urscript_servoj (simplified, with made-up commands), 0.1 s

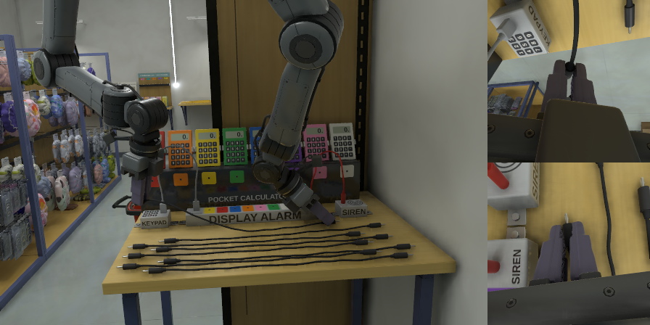R joints 40 7 -111 52 -12 -65 -36, 469 -121 818, 61 -36 -71, -51 -86 0, 10. L joints -4 34 -79 111 13 -94 3, 95 140 902, -3 31 -95, -91 -41 -10, 10. Torso joints 669. Base. Camera -306 -734 1185, 62 75 -22, 76 -65 -4
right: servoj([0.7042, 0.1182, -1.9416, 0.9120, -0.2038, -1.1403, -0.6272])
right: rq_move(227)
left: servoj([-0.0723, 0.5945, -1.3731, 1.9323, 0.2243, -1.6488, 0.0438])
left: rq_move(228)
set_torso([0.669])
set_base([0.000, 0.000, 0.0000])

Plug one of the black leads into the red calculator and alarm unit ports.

right: servoj([0.7153, 0.1880, -1.8660, 1.0312, -0.2403, -1.1580, -0.6130])
right: rq_move(255)
left: servoj([-0.0385, 0.6243, -1.4217, 1.9632, 0.2095, -1.6300, 0.0597])
left: rq_move(255)
set_base([0.000, 0.000, -0.0001])
